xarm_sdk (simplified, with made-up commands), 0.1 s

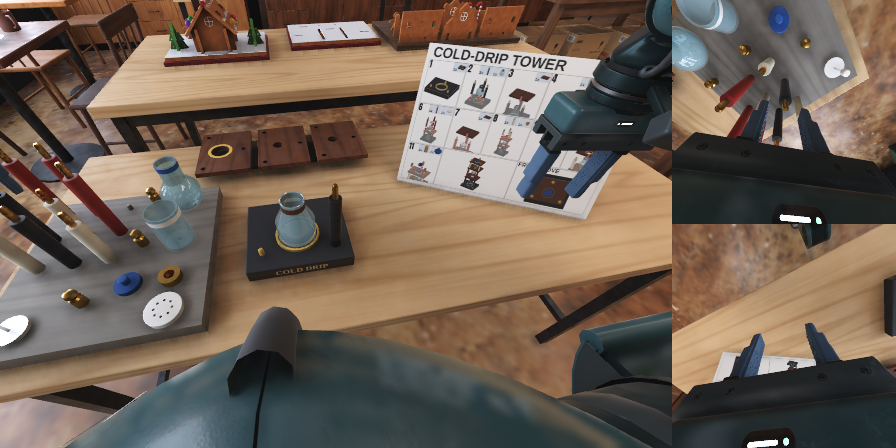R 328 -359 923, -1 0 -100, 20 98 -1, 58. L 459 396 922, 0 0 -100, -65 76 0, 42. Base. Head -11 49. Camera 106 -14 1173, 64 -12 -76, -19 -98 0
right.set_servo_cartesian([327.6, -359.4, 922.9, -179.7, -0.5, 168.7])
right.set_gripper_position(451)
left.set_servo_cartesian([459.1, 395.9, 922.4, 179.9, 0.2, -139.2])
left.set_gripper_position(326)
base.move(0.0, 0.0, 0.0)
head.move(-10.9, 49.2)

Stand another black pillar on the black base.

right.set_servo_cartesian([327.7, -359.5, 922.7, -179.7, -0.5, 168.7])
left.set_servo_cartesian([460.4, 402.7, 923.4, 179.8, 0.4, -139.2])
base.move(-0.1, 0.0, 0.0)
